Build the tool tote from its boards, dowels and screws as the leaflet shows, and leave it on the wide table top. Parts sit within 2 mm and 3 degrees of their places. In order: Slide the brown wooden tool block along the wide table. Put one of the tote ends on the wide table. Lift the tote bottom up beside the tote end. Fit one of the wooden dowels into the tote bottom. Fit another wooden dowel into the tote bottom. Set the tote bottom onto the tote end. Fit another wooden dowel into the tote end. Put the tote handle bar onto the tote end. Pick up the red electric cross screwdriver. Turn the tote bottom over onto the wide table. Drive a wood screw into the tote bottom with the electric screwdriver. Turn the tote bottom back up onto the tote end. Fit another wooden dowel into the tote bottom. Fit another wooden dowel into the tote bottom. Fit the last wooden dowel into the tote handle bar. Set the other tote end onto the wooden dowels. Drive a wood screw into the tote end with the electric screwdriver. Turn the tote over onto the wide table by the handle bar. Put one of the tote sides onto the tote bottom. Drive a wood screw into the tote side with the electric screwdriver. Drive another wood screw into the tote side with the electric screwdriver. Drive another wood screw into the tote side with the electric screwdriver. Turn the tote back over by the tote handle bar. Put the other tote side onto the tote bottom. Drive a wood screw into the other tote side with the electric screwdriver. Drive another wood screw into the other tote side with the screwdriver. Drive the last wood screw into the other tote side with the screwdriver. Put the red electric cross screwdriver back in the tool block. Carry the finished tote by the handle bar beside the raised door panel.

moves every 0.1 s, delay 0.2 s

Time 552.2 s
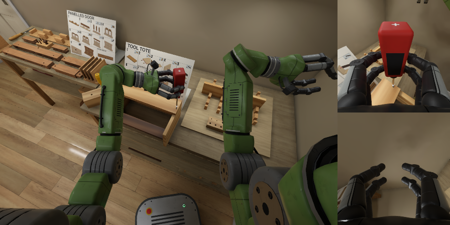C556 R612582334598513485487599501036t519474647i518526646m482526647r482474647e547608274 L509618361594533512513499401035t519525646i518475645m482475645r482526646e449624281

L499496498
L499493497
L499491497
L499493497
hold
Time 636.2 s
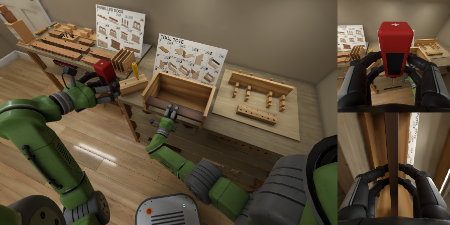C556 R507674372538499593500400499010t518486645i518512646m482513646r482486645e527627271 L450596344551533579584499446035t519525646i518475645m482475644r482526646e442634250

Rt500499499i500503500m500503500r500500499 Li498550469m499550465r498450471
Rt500491500i500510500m500510500r500492500 Li498550469m499550465r498450471
Rt500483501i500515501m500515501r500484501 Li498550469m499550465r498450471
Rt500484501r500483501 Li498550469m499550465r498450471
Rt500494501r500491501 Li498550469m499550465r498450471
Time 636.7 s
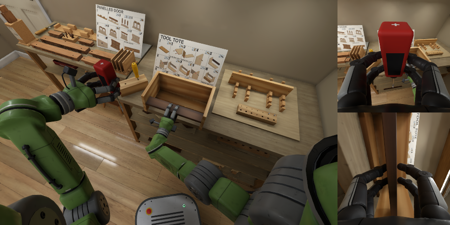C556 R507674373538499593500400499020t518481645i518517646m482517646r482482645e526627271 L450596344551533579584499446035t519525646i518475645m482475644r482526646e442634250

Ri500504500r500498500 Li498550469m499550465r498450471
Li498550469m499550465r498450471
R501499499m500501500 Li498550469m499550465r498450471
Rr500501500 Li498550469m499550465r498450471
Li498550469m499550465r498450471
Li498550469m499550465r498450471
Li498550469m499550465r498450471
